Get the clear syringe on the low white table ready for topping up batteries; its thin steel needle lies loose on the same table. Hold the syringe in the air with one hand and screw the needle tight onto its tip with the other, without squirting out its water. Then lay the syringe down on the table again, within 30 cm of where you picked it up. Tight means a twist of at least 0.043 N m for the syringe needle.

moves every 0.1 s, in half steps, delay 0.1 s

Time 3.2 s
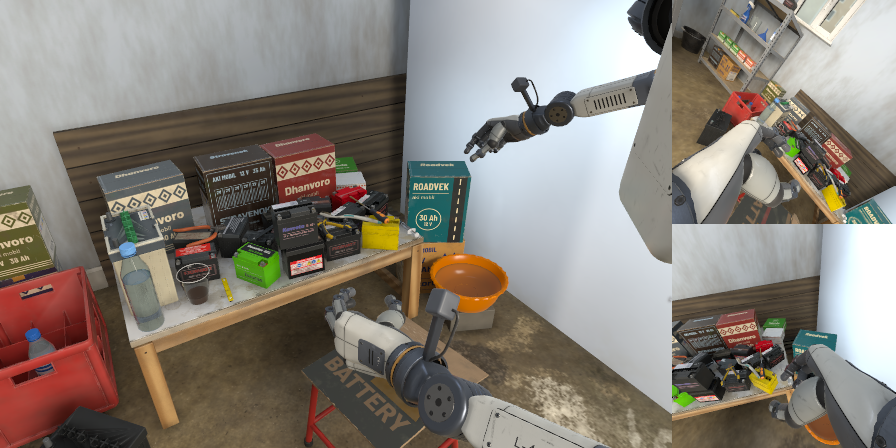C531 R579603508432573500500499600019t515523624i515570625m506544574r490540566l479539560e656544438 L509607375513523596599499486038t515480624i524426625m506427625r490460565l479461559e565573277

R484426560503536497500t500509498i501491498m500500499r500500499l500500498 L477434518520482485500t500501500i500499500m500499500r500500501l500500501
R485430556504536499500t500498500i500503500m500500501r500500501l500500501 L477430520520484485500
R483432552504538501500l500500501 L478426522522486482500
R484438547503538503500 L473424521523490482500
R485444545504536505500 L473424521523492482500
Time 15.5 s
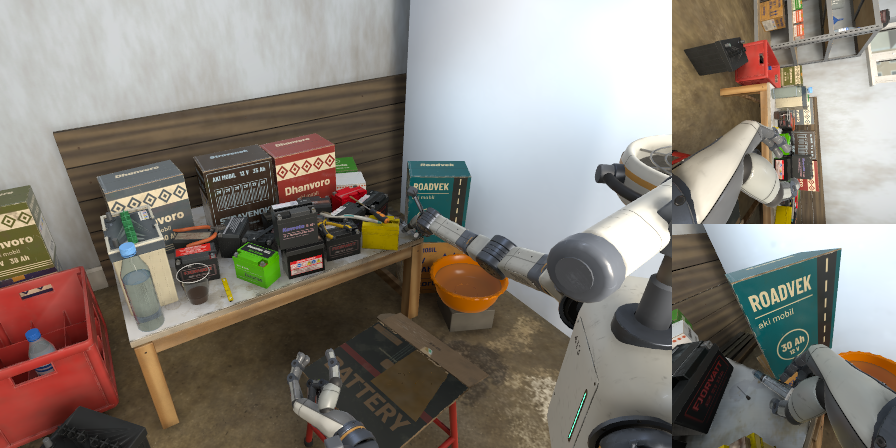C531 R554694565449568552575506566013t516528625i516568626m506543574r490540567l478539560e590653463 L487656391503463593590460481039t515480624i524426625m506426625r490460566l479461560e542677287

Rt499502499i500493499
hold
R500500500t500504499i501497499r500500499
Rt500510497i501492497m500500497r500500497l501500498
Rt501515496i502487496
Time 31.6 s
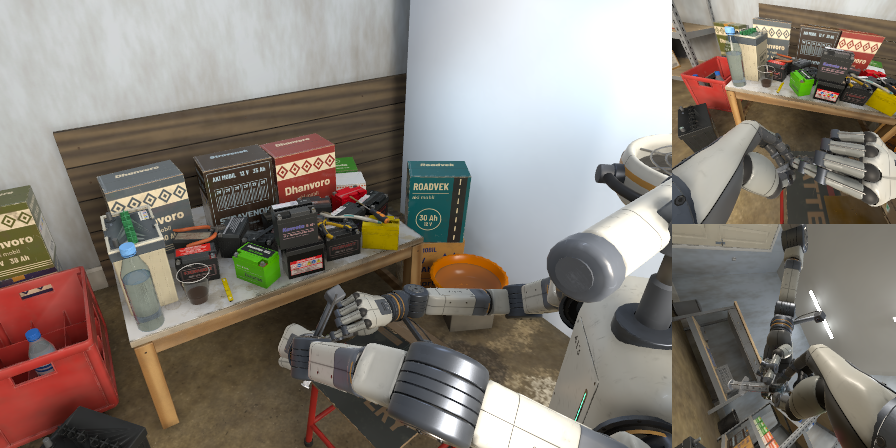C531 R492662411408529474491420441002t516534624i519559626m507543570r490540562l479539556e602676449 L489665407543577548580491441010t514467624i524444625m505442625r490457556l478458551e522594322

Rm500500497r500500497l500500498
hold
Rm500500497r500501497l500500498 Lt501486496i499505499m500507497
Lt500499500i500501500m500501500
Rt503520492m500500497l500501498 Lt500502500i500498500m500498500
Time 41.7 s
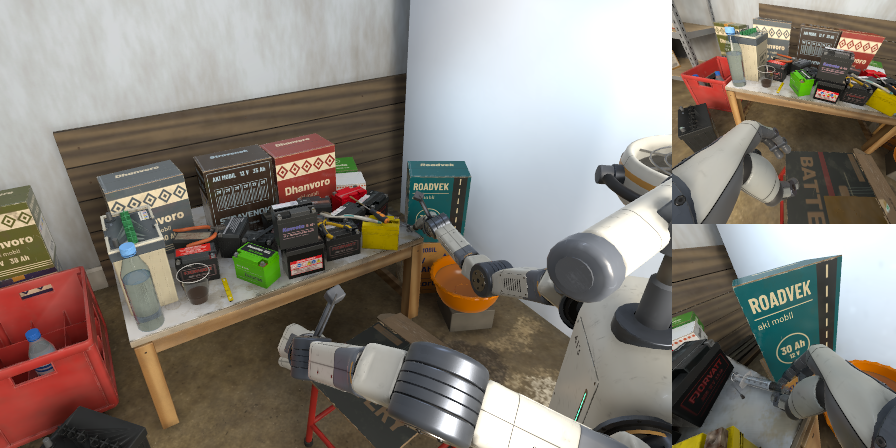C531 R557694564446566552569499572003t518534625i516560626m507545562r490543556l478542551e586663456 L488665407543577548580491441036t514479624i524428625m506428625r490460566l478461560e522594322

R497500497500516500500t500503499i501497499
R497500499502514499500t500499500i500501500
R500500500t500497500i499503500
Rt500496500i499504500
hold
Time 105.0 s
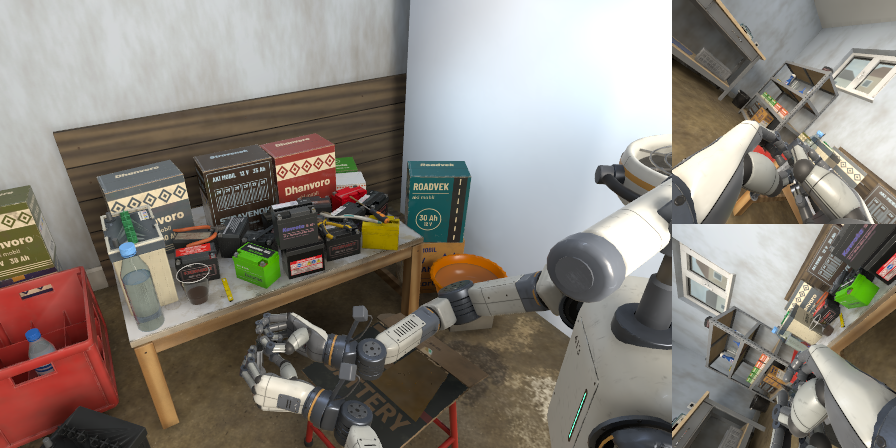C531 R457654405409484461461500592005t517533607i518562608m506543574r490540566l479539559e564666439 L459666405456501590587525543010t516466624i524439625m506441625r490457556l478458551e523663311

R523490499505476503500 L518488496497522499500e490478463
R527488498505470503500 L523486494496528499500t501477491i498510497
R528486497503468501500 L526484496495532497500
R528484497503468501500 L526486496495532497500
R528484497505468503500 L526484496495532497500
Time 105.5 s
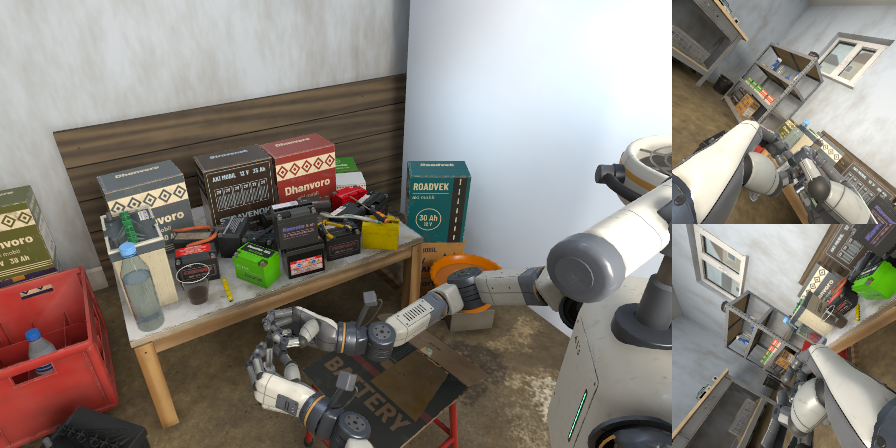C531 R463652404420485442441497581004t517533606i518562608m506543574r490540566l479539559e571663448 L465663404476504597594524523010t516466624i523439625m506441625r490457556l478458551e521658302

R528486497505468503500e529480531 L523484494495530497500
R523490499503474501500 L518488496497524499500
R516492499503482501500 L514492498498516501500
R508496499 L508498498498508501500
L502498499500504500500
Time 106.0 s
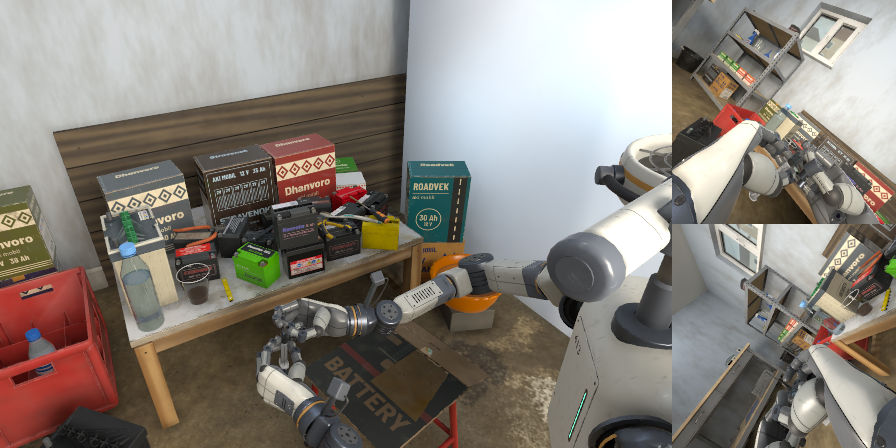C531 R470648402437486423423493564004t517533606i518562608m506543574r490540566l479539559e577659455 L471660403499507600597523499010t516466624i523439625m506441625r490457556l478458551e521655295

hold
L501500502
hold
R500500500500498500500 Lt500477491i499510496
hold
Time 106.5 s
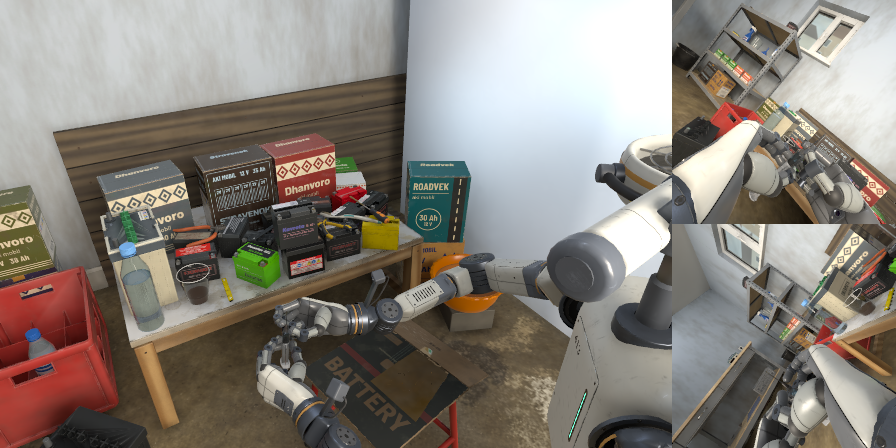C531 R471648402438486423423493563004t517533606i518562608m506543574r490540566l479539559e578659455 L471659403501507600597523497010t516466624i523439625m506441625r490457556l478458551e521655294

R500500500500500500500
hold
Rt500504500i501495500
hold
Ri501495500
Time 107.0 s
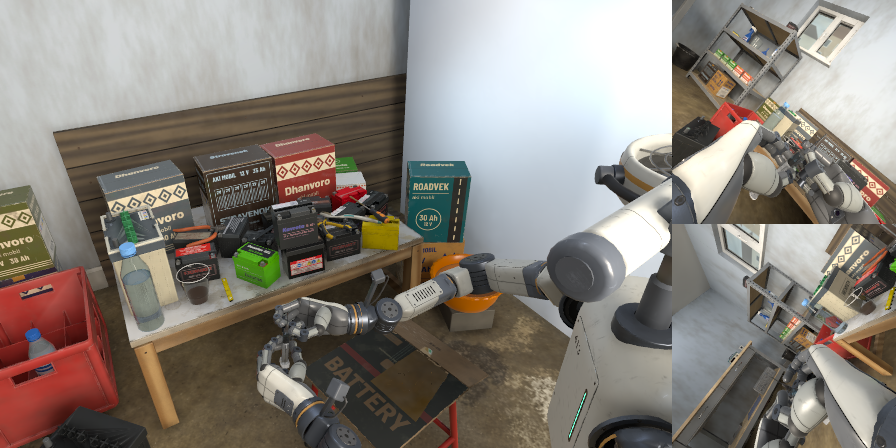C531 R471648402439486422422493563004t517533607i518561608m506543574r490540566l479539559e578659455 L471659403501507600597523497010t515466624i523440625m506441625r490457556l478458551e521655294

Rt500502500i500495500
Ri500495500
Rt500502500i500497500
Rt500498499i500498499
Rt501502498i501496497m500500499r500500499l500500499
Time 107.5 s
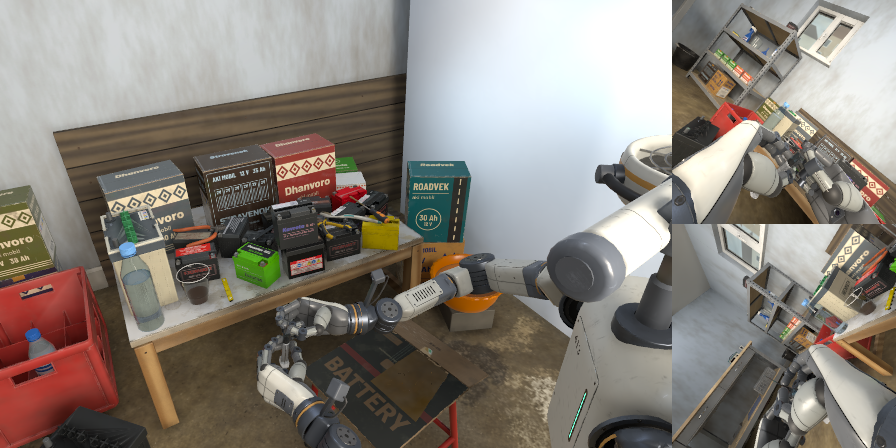C531 R471648402439486422422493563000t517537607i519554609m506543574r490540566l479539559e578659455 L471659403501507600597523497010t515466624i523440625m506441625r490457556l478458551e521655294

Rt501506496i502492495m500500497r500500497l500500497
Rt501509495i502491494
Rm500500497r500500497
Rt501508496i501491495m500500497r500500497l501501498
Rm500500497l501501498
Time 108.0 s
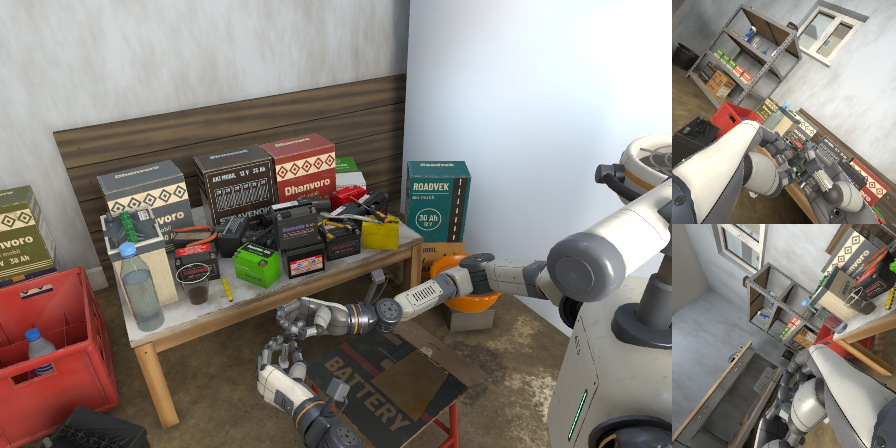C531 R471648402439486422422493563000t518538605i520552607m506543571r490540563l479539557e578659455 L471659403501507600597523497010t514466624i523440624m506441625r490457556l478458551e522655294

Rt501506497i501493496m500500497r500500497l501501498
Rt500503499i500496498m500500497r500501497l500500498
Ri500495497m500500497l500500498
Rt501507497i500492495m500500497r500501498l500500498
Rt501508496m500501498r500501498l500501498
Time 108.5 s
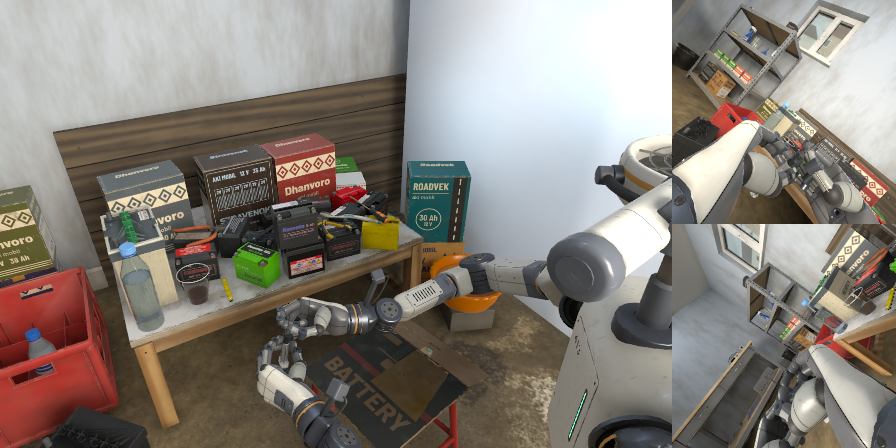C531 R471648402439486422422493563000t518538605i519552608m506543566r490541559l479540553e578659455 L471659403501507600597523497010t514466624i523440624m506441625r490457556l478458551e522655294

Rt501509496i501491495m500501498
Rr499501499
R500500500t502510495i499491494m500501499r499501499l500501499
Rt502511495i501489493
R498502501500502500500t502511494r500501499 L498500501500498500500
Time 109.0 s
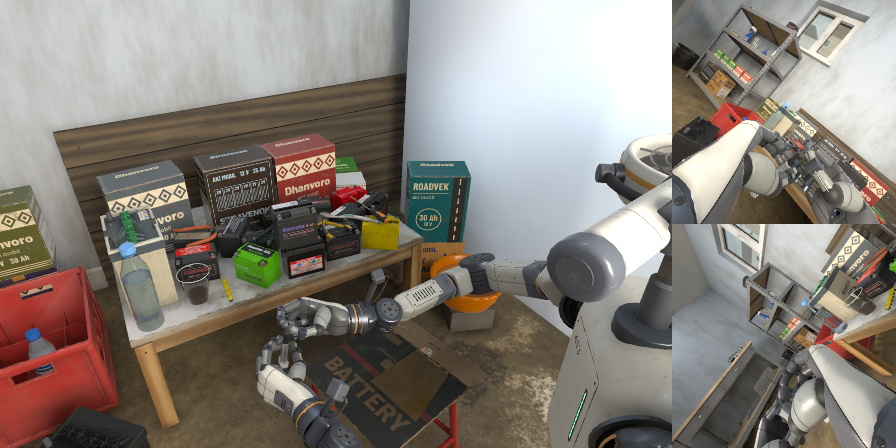C531 R471648402439486422422493563000t518539606i520551608m506545563r490542556l478541551e578659455 L471659403501507600597523497010t514466624i523440624m506441625r490457556l478458551e522655294

R494504500500508500500 L494502502500492500500
R485508501497516499500t502508496i502492495r500501500 L489506504503486501500
R479512501497522499500t501505498i501495497m500500501l500500501 L482510504503478501500
R475516500497528499500t501502499i501497498m500499502r500500502l501499502 L478514503503472501500
R477512501497526499500m500499504r500499503l501499503 L482510504503476501500
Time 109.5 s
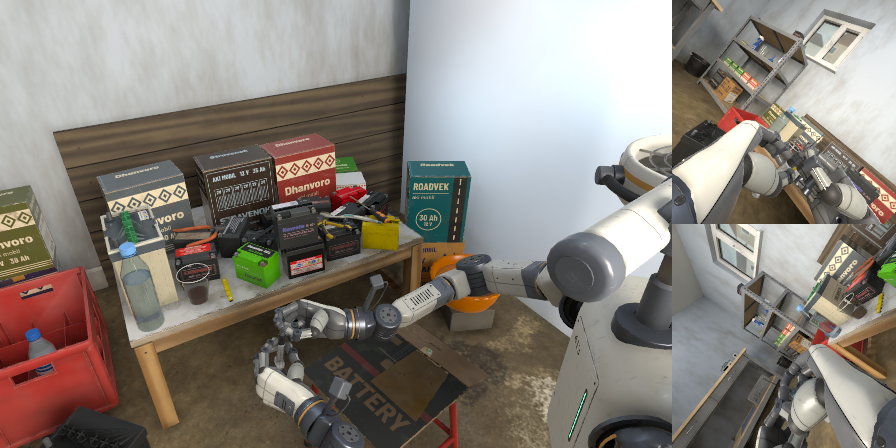C531 R468649403431485429429494570000t518539606i519551608m506545563r490543556l478542551e575659453 L469661403491506599597523507010t514466624i523440624m506441625r490457556l478458551e521656297

R484510501497518497500m500499504r500499504l501499503 L486508502503482501500
R492506501497510499500t500503499m500500504r500499503l500499503 L492504502
Rr500499502
hold
hold
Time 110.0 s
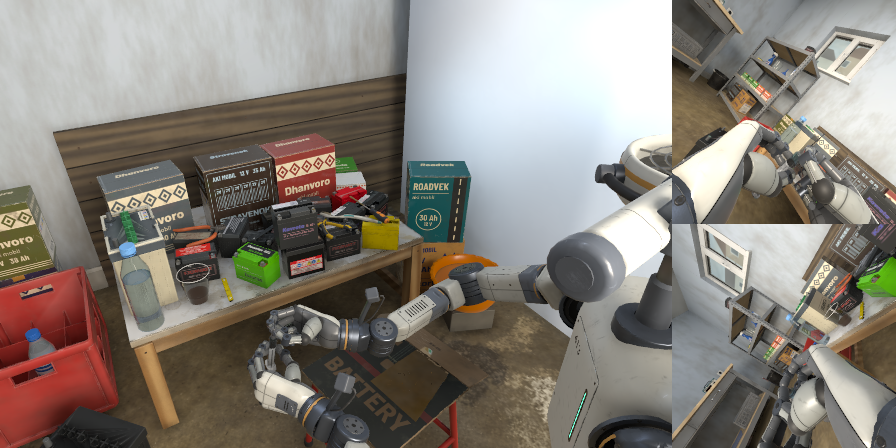C531 R464651404421484440440496580000t518539606i520551608m506544568r490541561l478540555e571662449 L465663404478504597595524521010t514465624i523440624m506441625r490457556l478458551e521658301

Rl501500500
hold
Rr500500501
Rm500500501l500500501
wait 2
Rt500502499i500498499 Lt503477491i499509497
Rt499500500i500499500m500500499l500500499
Rt500498500i500502500
Rt500495500i500504500
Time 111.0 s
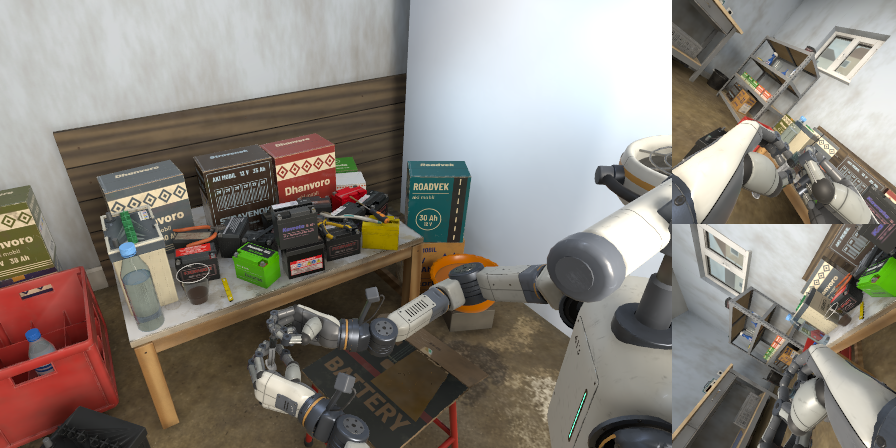C531 R464651404421484440440497580000t518538606i520552608m506544569r490541562l478540556e571661449 L465663404478504597595524520010t515466624i523440624m506441625r490457556l478458551e521658301

Rt500492500i499510499m500500501r500500501l501500501
Ri499510500m500500503r500500502l501499502
Rt499499501i498508500m500500504l501499503
R498498501i499502500m500500504r500500502
Ri500498500r500500502l500500502
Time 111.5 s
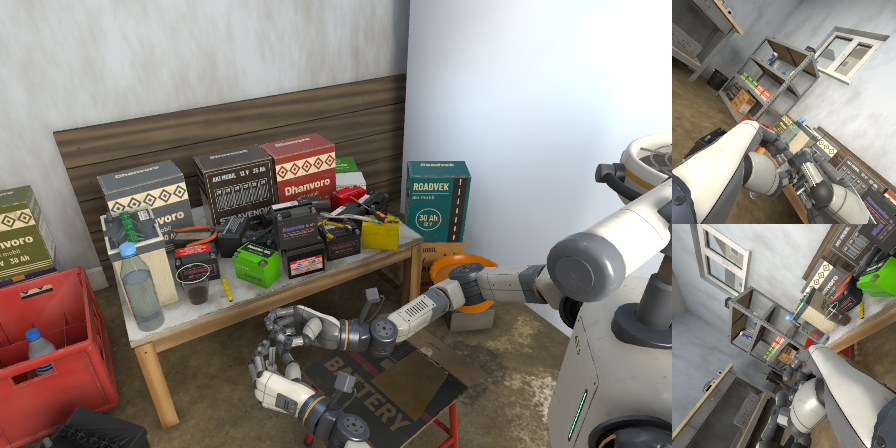C531 R464652404421485440440497580007t518532606i518563608m506544572r490541564l479539558e571662449 L465662404478504597595524520010t515466624i524440625m506441625r490457556l478458551e521658301

hold
Ri500498500r500499501
hold
hold
R508496499502492499500 L506496498500506500500
R517492501503484501500 L512492498497514499500
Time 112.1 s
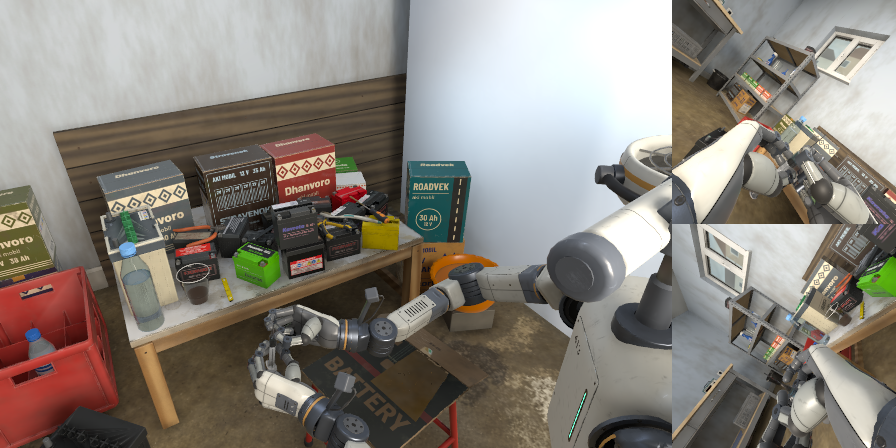C531 R464651404422485440439496580004t517533607i518561608m506544574r490540566l479539559e571662449 L465663404478504598595524520010t515466624i524440625m506441625r490457556l478458551e521658301

R523490501503476503500 L518488496497524499500
R527488500503472503500 L522488497497528499500
R523490501503476501500 L520490498497524499500
R517494501502482499500 L514492498497516499500
R510496499502490499500 L508496498497508499500
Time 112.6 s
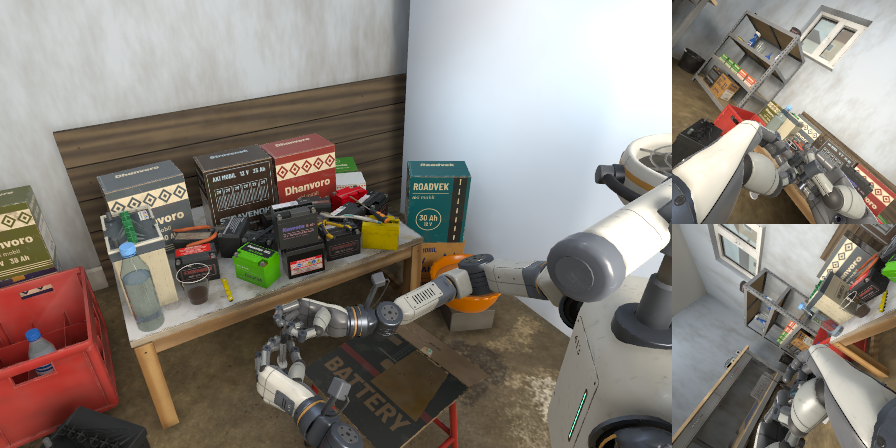C531 R470649403436485424424493565004t517533607i518561608m506544574r490540566l479539559e577659455 L471660403499507600597523500010t515466624i524440625m506441625r490457556l478458551e521656296

L502498499
R500500500
hold
Rt500504500i500495500
hold
Ri500495500
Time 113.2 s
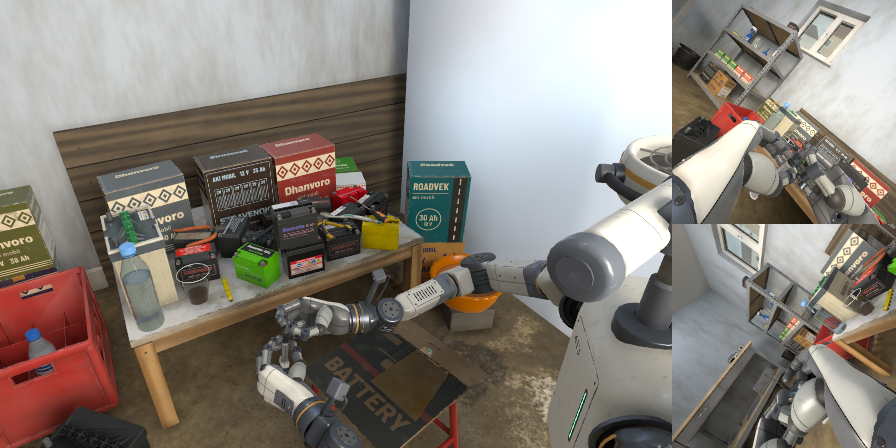C531 R471648403438486422422493563001t517535607i518559608m506544574r490540566l479539559e579659456 L471659403501507600597523498010t515466624i524440625m506441625r490457556l478458551e521655295

Ri501495500
Rt500501500i501495500
Rt500502500i500499500
R499500498
Rt500501499i500497498
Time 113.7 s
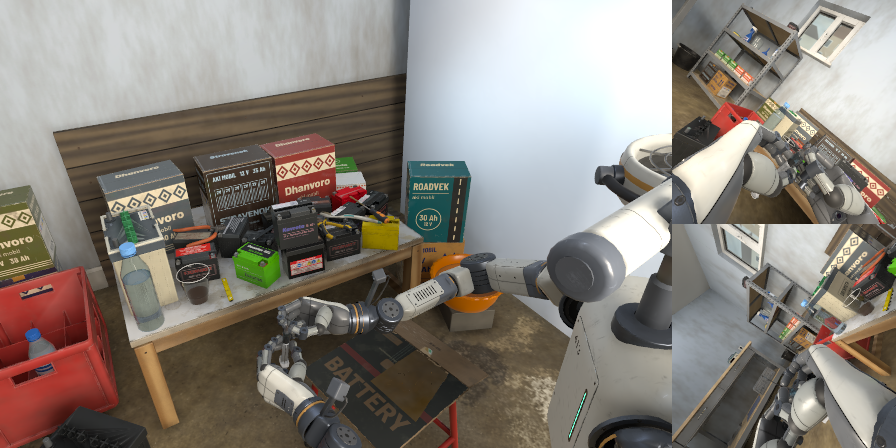C531 R471648403438486423423493563000t517538607i519555609m506544574r490540566l479539559e579659456 L471659403501507600597523498010t515466624i524440625m506441625r490457556l478458551e521655295

Rt500503497i501493496m500500498r500501498l500500498
R500500500m500500497r500500497l501500497
Ri501494497m500500497r500500497
Rt501504498m500500497r500500497l501501497
Rm500500497r500500497
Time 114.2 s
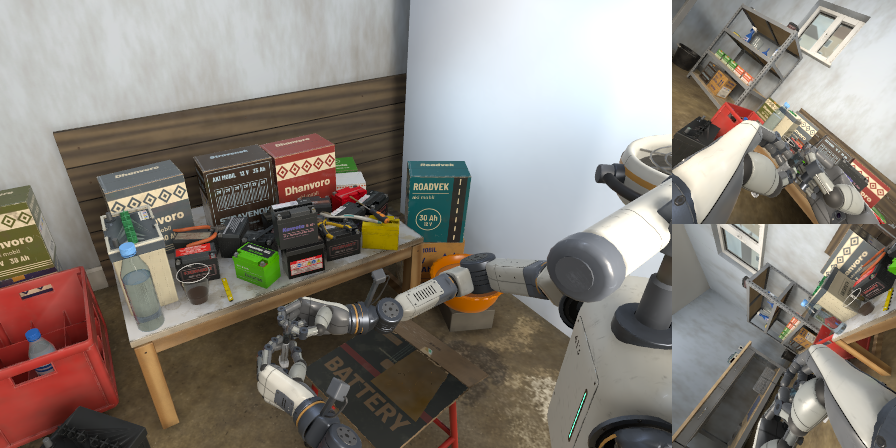C531 R471648403438486423423493563000t517538606i519553608m506544571r490540563l479539557e578659455 L471659403501507600597523498010t515466624i524440624m506441625r490457556l478458551e521655294

Rm500500497r500500497l500500498
Rm500500497r500500497l500500498
Rt500505498i501494497m500500497l500500498
Rt501508496i502491495m500500497r500501498l500501498
Ri502491494m500500497r500501498
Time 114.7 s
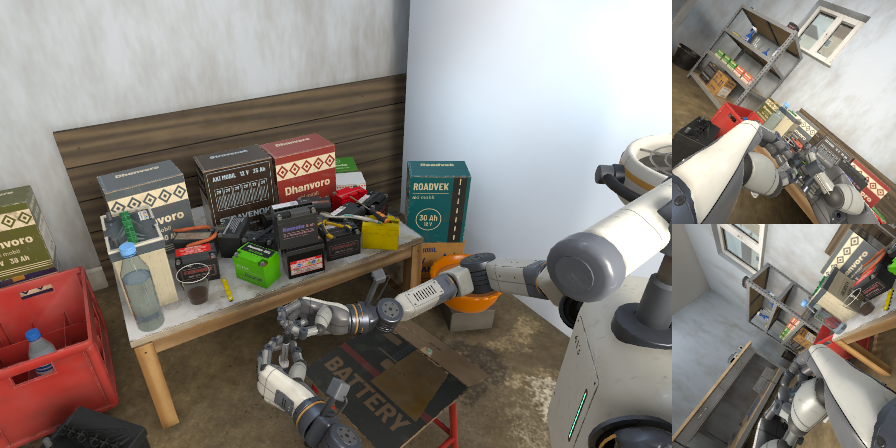C531 R471648403438486422423493563000t518538606i519553608m507544566r490540559l479540553e578659455 L471659403501507600597523498010t515466624i524440625m506441625r490457556l478458551e521655295

Rt501509496i502490494l500501499
Rm500501498r499501499l500501499
Rr499501499l500501499
Rt501509495
hold
Rr500502499
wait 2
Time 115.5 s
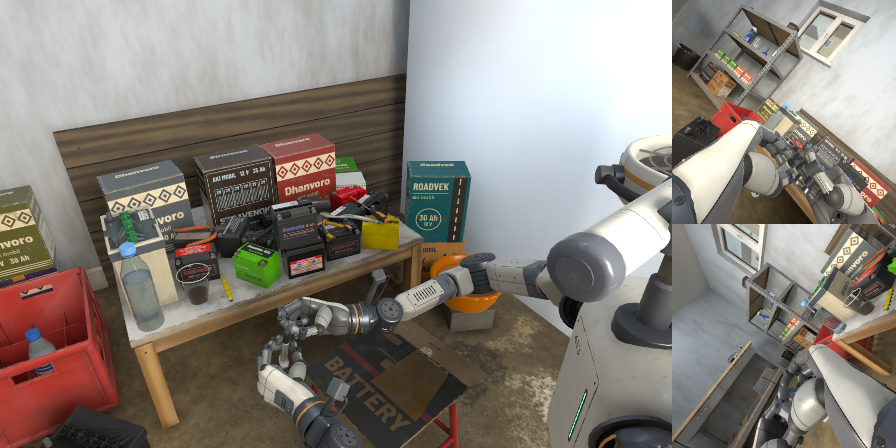C531 R471648403438486422422493563000t518539606i520552608m507545563r490543556l478542551e578659455 L471659403501507600597523498010t515466624i524440625m506441625r490457556l478458551e521655295

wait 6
R494502500500508500500 L494504500500494500500
R485508501497516499500 L488508502503486501500
R477510501496524499500 L480512504503476501500e494500521
R473512502497528499500 L478514503503472501500e494504527
R477510501497524499500 L480512504503476501500e497508524
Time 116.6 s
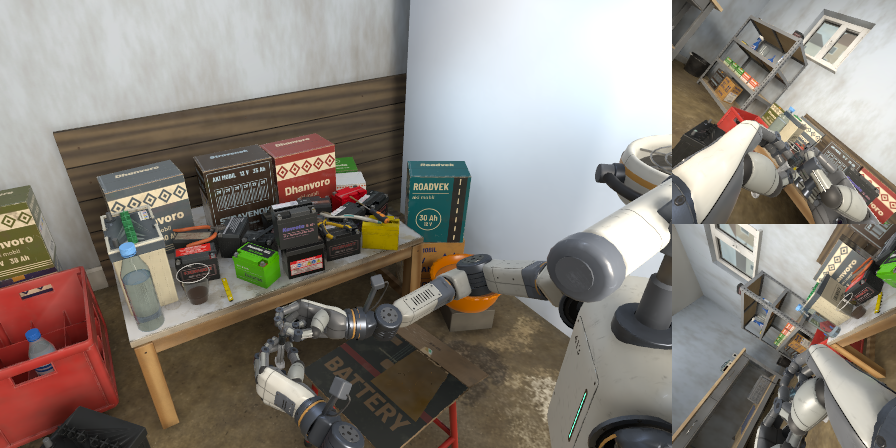C531 R468650403431485429429495571000t518539606i520552609m507545563r490543556l478542551e575659453 L469661404491506599597524508010t515466624i524440625m506441625r490457556l478458551e521656297

R484510501497518499500 L486510502503482501500
R492504501499510498500
R496502501500504500500 L498502501500496500500
Ri502489492
Rt501512494i502487491
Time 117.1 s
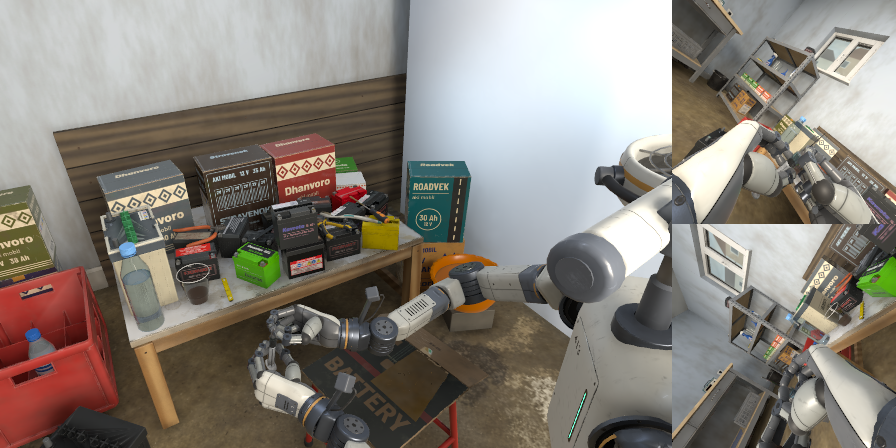C531 R464651404422485440440496580000t518539606i520552609m507545563r490543556l478542551e571661450 L465662404477504597595524521010t515466624i524440625m506441625r490457556l478458551e521657301

R500500500500502500500t501510495i502489492 L500500500
R494504500499508498500t501508496i502490493 L494502502502492499500
R485508501497516499500t502511494i503488491 L488506502503484501500
R477512501497524499500t501510495i502489492 L480512502503478501500t501477491m499515492
R473514500497528499500t501508496i502490493 L477514506503474503500
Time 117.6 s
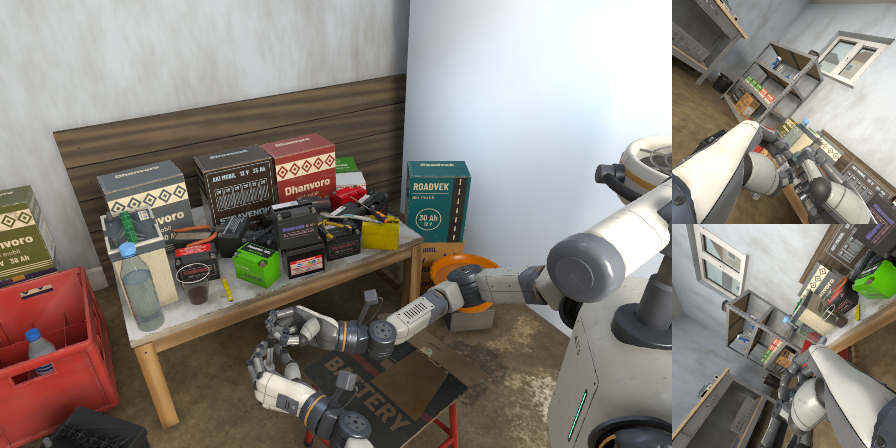C531 R462652404418484445444498583000t517539606i519552609m507545563r490543556l478542551e569662447 L464663404472503596593524527010t515466624i524440625m506441625r490457556l478458551e521659303

R477512501497524499500e469508464 L480510504503476501500
R485508501497518499500 L488508502503482501500
R492504501 L492504502
R496502501499504498500 L498500501500496500500
hold
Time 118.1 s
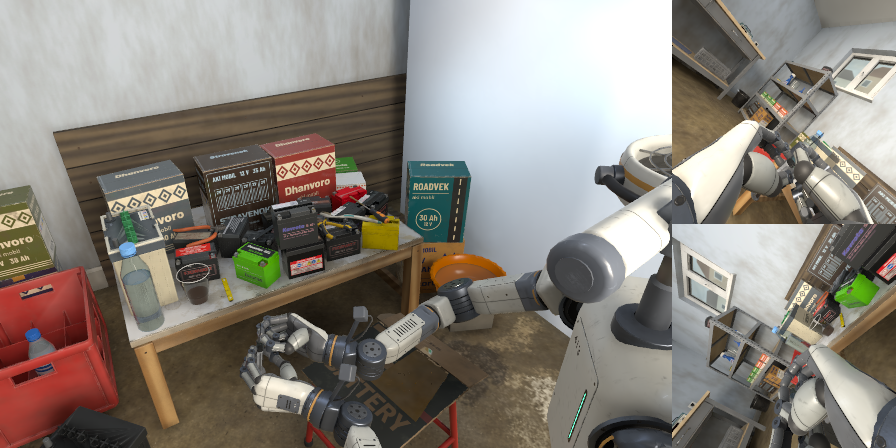C531 R457655405409484461460500592000t517539606i519552609m507545563r490543556l478542551e563665440 L459666405456500590587525543010t515466624i523439625m504442625r490457556l478458551e522662311

hold
Rt502511494i503487491
Rt501508496i502490493
hold
hold
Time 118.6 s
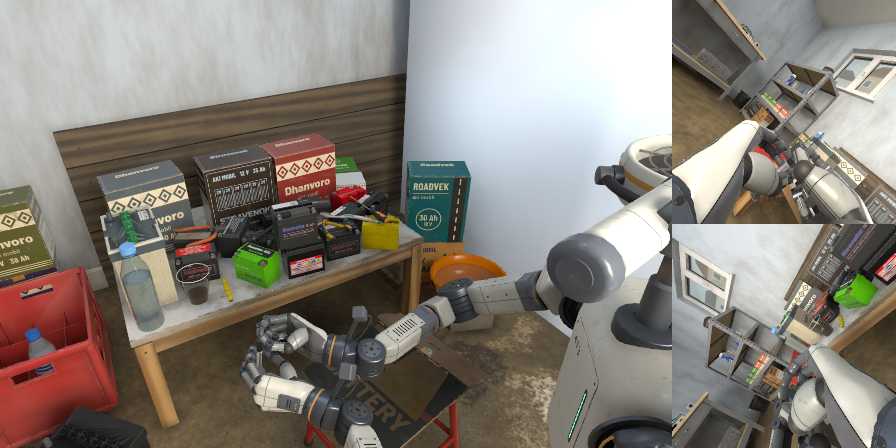C531 R457655405409485461461501592000t518539606i519552609m507545563r490543556l478542551e563665439 L459666405455501589587525544010t515466624i523439625m504442625r490457556l478458551e522662311

hold
Rt500507496i501492494
Rt500503499i500497498
Rt500499500i500501500
Rt500497500i500503500
Rt500495500i500505500
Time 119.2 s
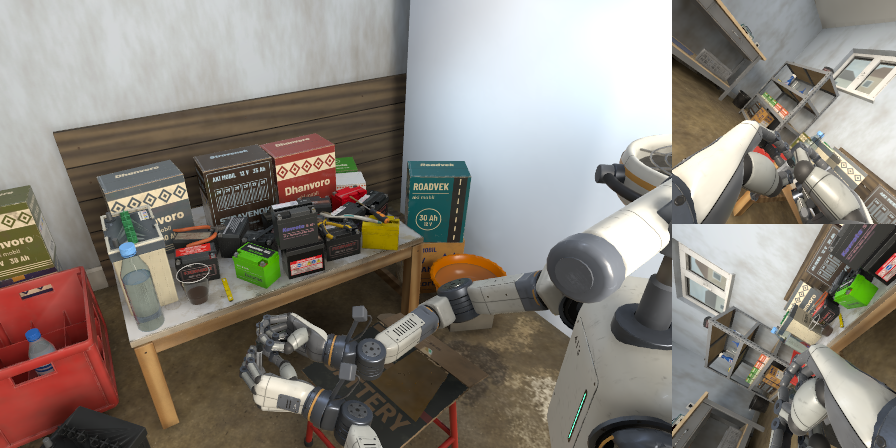C531 R457655405409485462461501592000t518538606i519553609m507545563r490543556l478542551e563665439 L459666405455501589587525544010t515466624i523439625m504442625r490457556l478458551e522662311

Rt499492500i499509499m500499505r500500503l500500502
Rt500495500i499508499m500498507r500498506l500499504
Rt500499500i499504499m500498507r500496505
R500498500i499500500m500500506r500498505l501498505
Rm500500505r500501503
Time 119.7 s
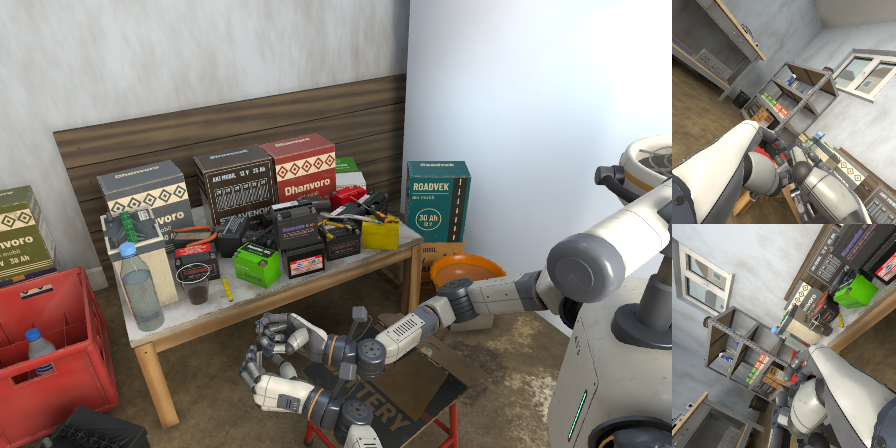C531 R457655405409485462461501592006t518532606i518562608m507543570r490540561l478541555e563665439 L459666405455501589587525544010t515466624i523439625m504442625r490457556l478458551e522662311

Rr500501503 Lt500477491i498510496
Rr500500502l500500502
hold
Rr500499501
hold
Rr500500501l501499501
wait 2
R508496499501492502500 L506496498500508500500
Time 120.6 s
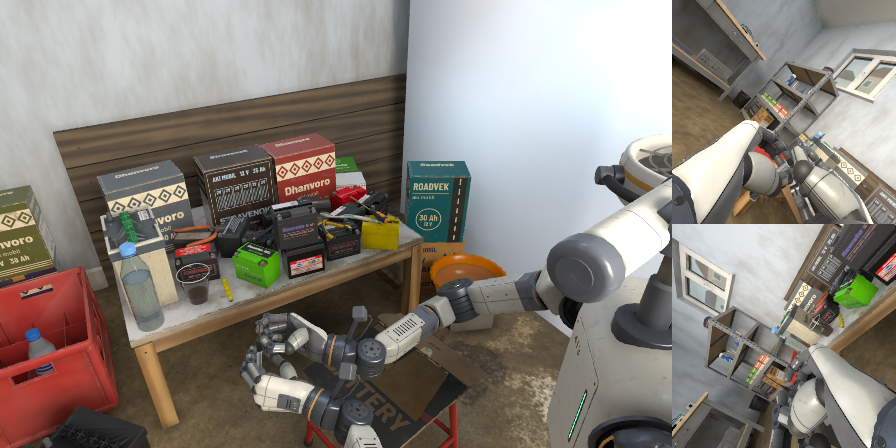C531 R457655405409485462461501592004t518533606i518561608m507543574r490540566l479539560e563665439 L459666405455501589587525544010t514466624i522439624m504442625r490457556l478458551e522662311

R518492498503482501500 L514492498497518499500
R525490498504474501500 L520488496497526499500
R529486499505468503500 L523484494497530497500
R531484498503466503500 L525484494495532497500e492470456
R531484498503466503500 L526484496496532499500
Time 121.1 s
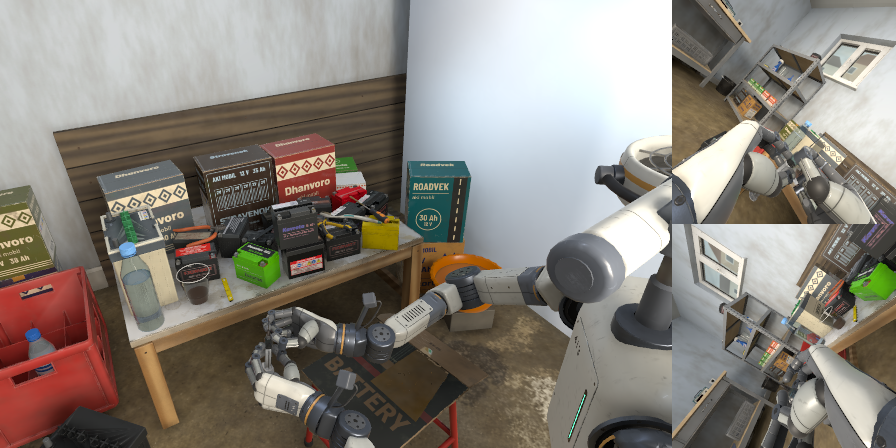C531 R463652404419484443443497582004t518533606i518561608m507543574r490540566l479539560e569662447 L464663404474503596594524525010t514466624i522439624m504442625r490457556l478458551e521660304

R525488498505474503500 L522488497496526499500
R517492501504480501500 L516490497497520499500
R509496501 L508494498
L502498499500504500500
hold
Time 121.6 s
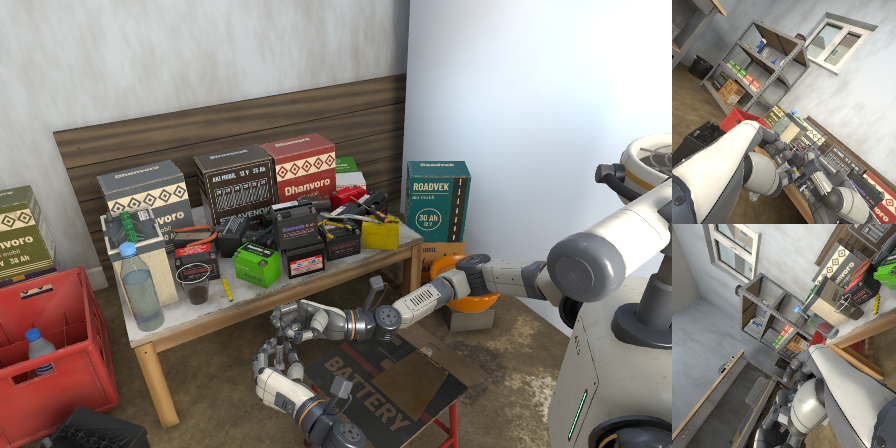C531 R468650403431486429429494570004t518533606i518561608m507543574r490540566l479539560e575659454 L469661403491506599597523507010t514466624i522439624m504442625r490457556l478458551e521655297

R500500500
Rt500505500i501495500 Lt499478491
R499500498
Rt500504500i501495500
R497500499i501495500
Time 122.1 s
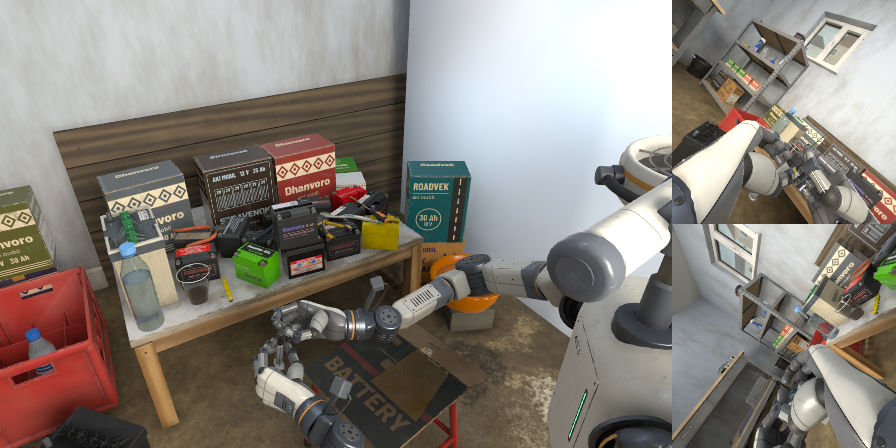C531 R468650403431485429429494570000t518537606i519557608m507543574r490540566l479539560e575659454 L469660403492506599597524507010t514466624i522440624m504442625r490457556l478458551e521655297

Ri500495500
Rt500501500i500495499
Rt500500499i500498498l500500499
Rt500505496i501494496m500500498r500500497l500500498
Rt501509494i502492494m500500497l501500497
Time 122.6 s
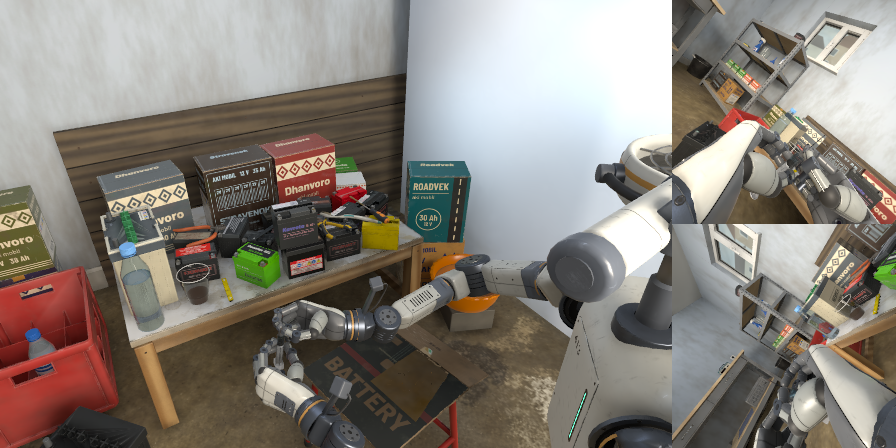C531 R468650403431485429429494570000t518537606i519553608m507543574r490540566l479539560e575659454 L469660403492506599597524507010t513466624i522440624m504442625r490457556l478458551e521655297

Rm500500497r500500497
Rt501507497i501493496m500500497r500500497l501500497
Rt500503499i500496498m500500497r500500497
Rt500502500i500497499m500500497r500500497l500500498
Rr500501498l500501499
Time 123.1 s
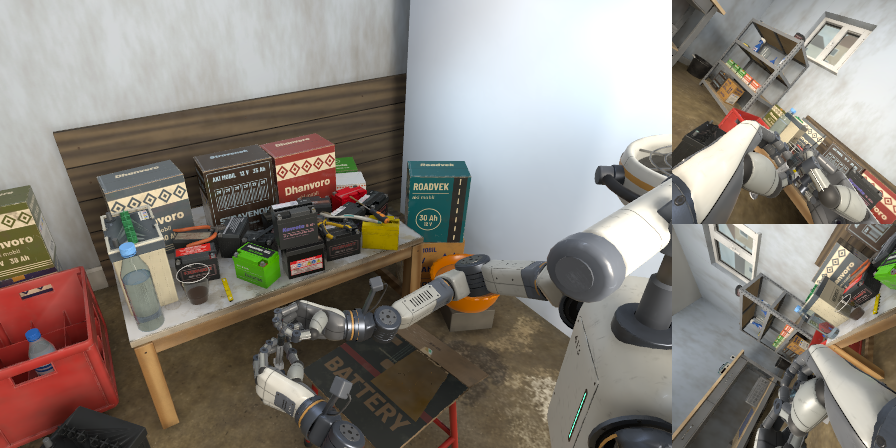C531 R468650403431485429429494570000t518538605i519552607m507543569r490540561l479539555e575659454 L469661403492506599597524507010t513466624i522440624m504442625r490457556l478458551e521655297

hold
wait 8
Rt500502499i500498499 Lt501477491i499509497
R503500501t500501500i500499500
Rt500498500i500502500
Rt500495501i499504500
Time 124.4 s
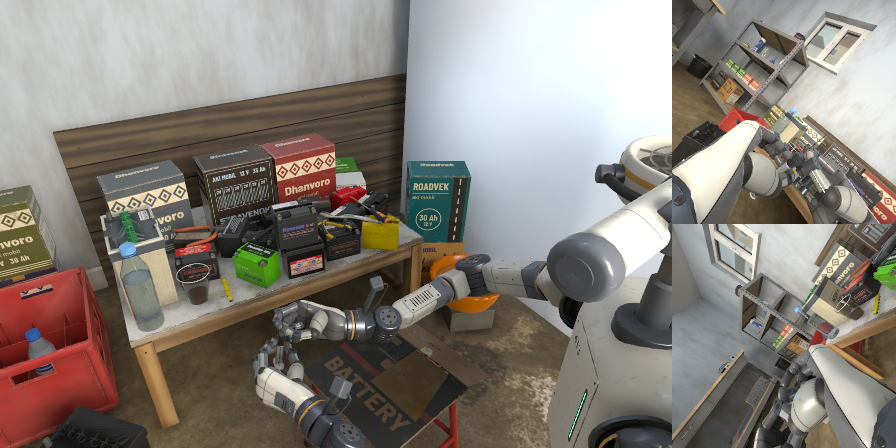C531 R468650403431486429429494570000t517538606i519553608m507543568r490541560l479540554e575659454 L469660403492506599597524507010t513466624i522440624m504442625r490457556l478458551e521655297

Rt500493501i499509500m500500502r500500502l500500501
Rt500496501i499508500l500500502
Rt500499500i499505500m499500505l500499504
Rt500505500i501495500m499500505r500499505l500499504
Ri501495500
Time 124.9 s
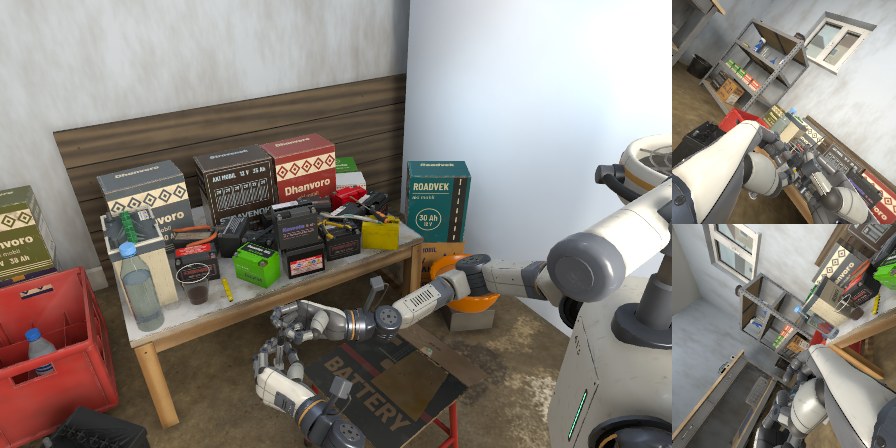C531 R468650403431485429429494570005t517533607i518562608m506543571r490541562l479539557e575659454 L469660404492506599597524507010t513466624i522440624m504442625r490457556l478458551e521655297

Rt500504500i501495500m500501502
Rt500502500i500495500
Ri500495500
Rt500501500i500495500
Rt500502500i500500499
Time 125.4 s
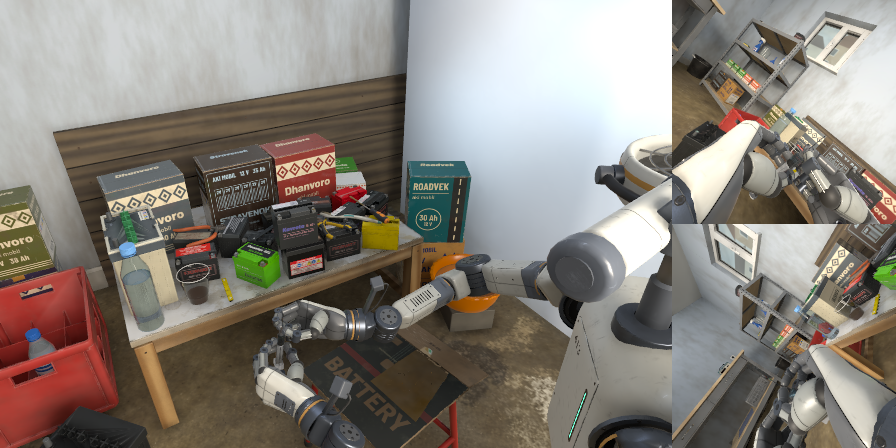C531 R468650403431485429429494570000t517537607i519554609m506544574r491540566l479539559e575659454 L469660404492506599597524507010t513466624i522440624m504442625r490457556l478458551e521655297

Rt500501499i500498498
Rt501503497i501496497m500500498r500501498l500501498
Rt501505496i502493496m500500497r500500497l501500497
Ri501494497m500500497l501501497
Rt500504499m500500497r500500497l501501497
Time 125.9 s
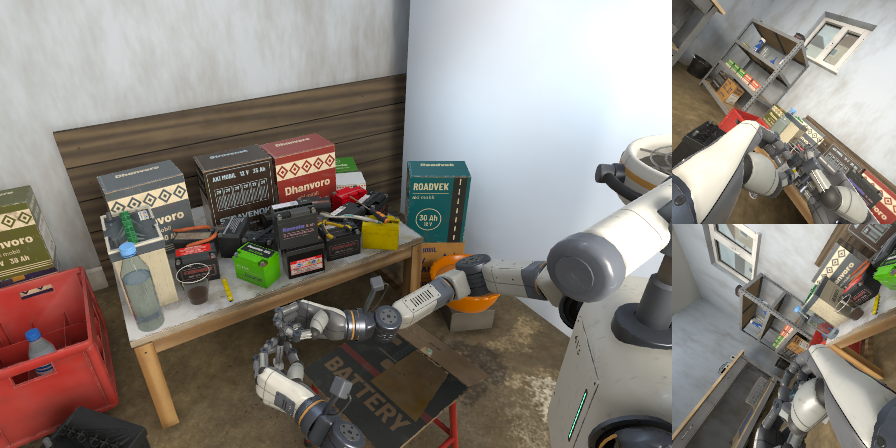C531 R468650403431486429429494570000t518538605i520552608m506544572r491540564l479539557e575659454 L469660403492506599597524507010t513466624i522440624m504442625r490457556l478458551e521655297

Rt500503499i500496498m500500497r500500497
Rt500502500i500497499m500500497l500500498
Rt500502499m500500497r499500497l500500498
Rm500500497r499501498
Ri501497498l500501499
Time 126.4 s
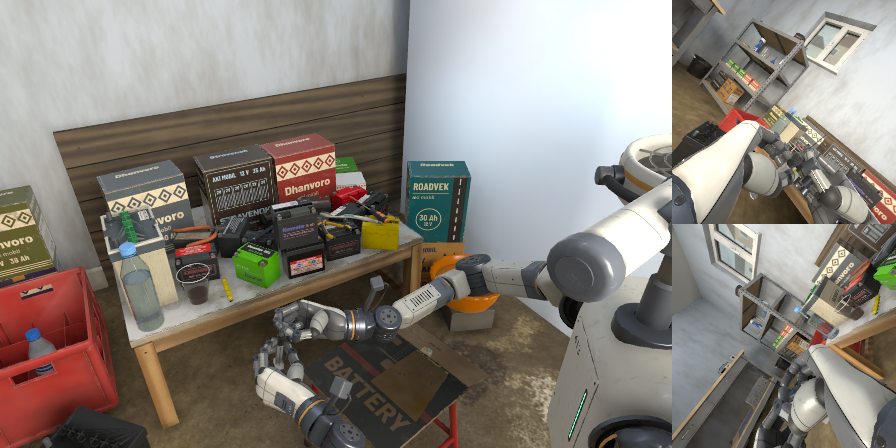C531 R468650403431485429429494570000t518538606i519552608m506544567r490540560l479540554e575659454 L469661403492506599597524507010t513466624i522440624m504442625r490457556l478458551e521655297

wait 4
Ri500496498r500501499
Rt500503499
hold
hold
Rt501504498
hold
hold
Rt500502499i500498499
Rt499500500i500499500
Rt500498500i500502500 Lt502476491m501515492
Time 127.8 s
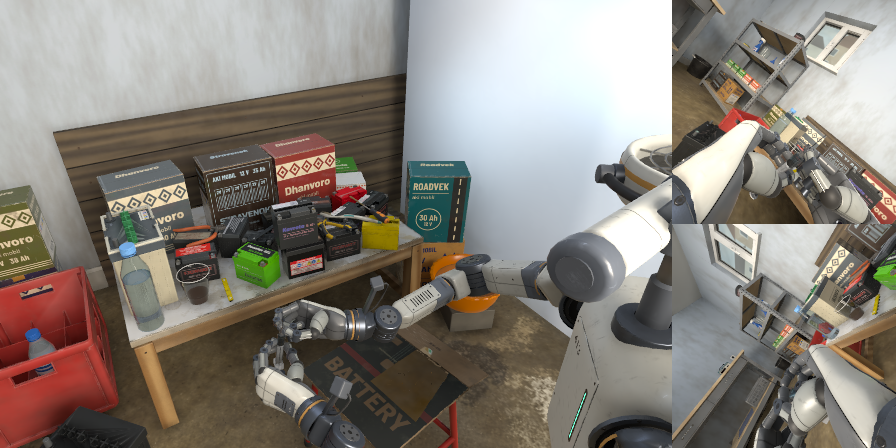C531 R468650403431485429429494570000t518538606i519552608m506544566r490542558l479541553e575659454 L469661403492506599597524507010t513466624i522440624m504442625r490457556l478458551e521655297

Rt500495501i499504500
Rt500492501i499510499m500500502r500500502l500500501
Rt500496500i499509499l500498503
Ri499505500m500500502
Rm500500506r500500502l500500502
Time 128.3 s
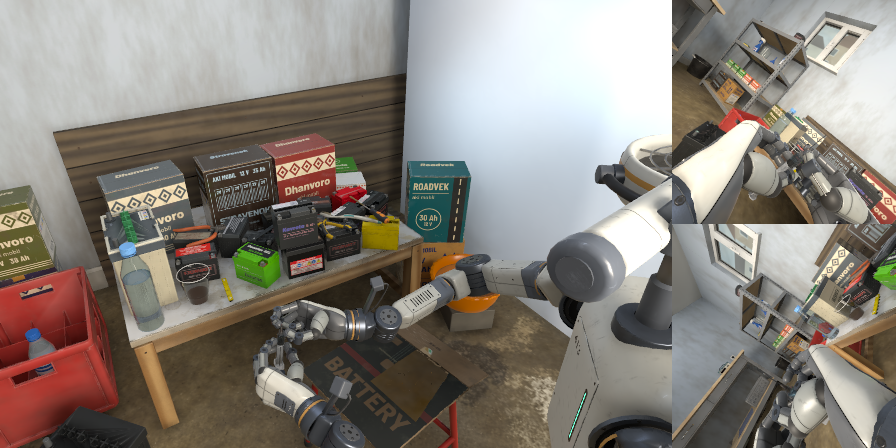C531 R468650403431486429429494570006t517532607i518562608m506544567r490541560l478540555e575659454 L469660404492506599597524507010t514466624i522440624m504442625r490457556l478458551e521655297

Ri500499500l500500502
Rm500500502r500500502
Rm500500502r500500502
Ri500499500r500500502l501500502
Rr500500502
Rr500500502
R498500501l500500501
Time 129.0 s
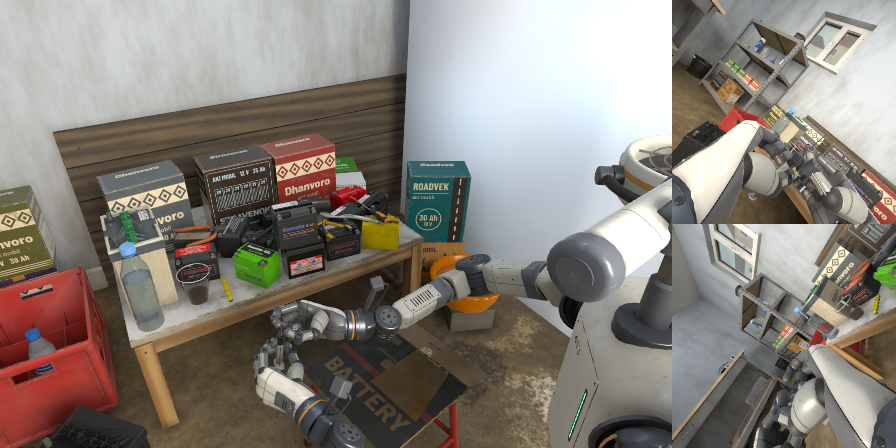C531 R468650403431485429429494570005t517532606i518561608m506543574r490541564l479539559e575659454 L469660404492506599597524507010t514466624i522440624m504442625r490457556l478458551e521655297

R496500501r500499501
Rr500499501
R499500503m500500501
hold
hold
